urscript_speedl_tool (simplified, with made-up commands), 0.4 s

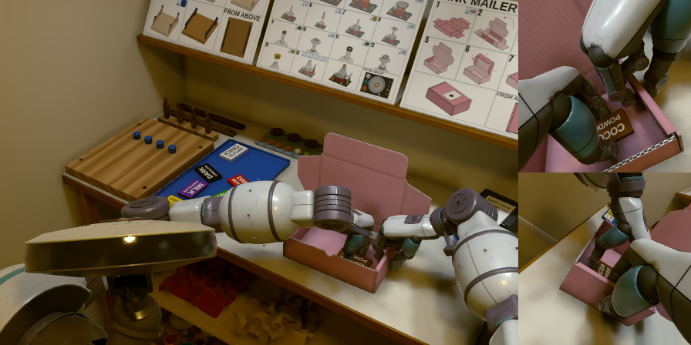R 316 984 1034, -13 99 8, -84 -15 52, 0, tips 21 51 153, 24 76 154, 9 56 78. L 240 1008 1080, 1 100 0, -53 0 -85, 43, tips 21 -23 153, 30 -86 155, 6 -87 155. Base. Camera 1852, 0 57 82, 100 0 0

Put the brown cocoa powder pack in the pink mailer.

right: speedl(in_tool([0.000, 0.000, 0.000, 0.00, 0.00, 0.00]), a=5)
right: rq_move(254)
right: set_thumb([0.000, 0.000, 0.000])
right: set_index([0.000, 0.000, 0.000])
right: set_middle([0.000, 0.000, 0.000])
left: speedl(in_tool([0.001, 0.000, -0.086, 0.00, 0.00, 0.00]), a=5)
left: rq_move(157)
left: set_thumb([-0.002, 0.028, 0.003])
left: set_index([0.000, -0.016, 0.003])
left: set_middle([0.000, -0.012, 0.003])
set_base([0.000, 0.000, 0.000])
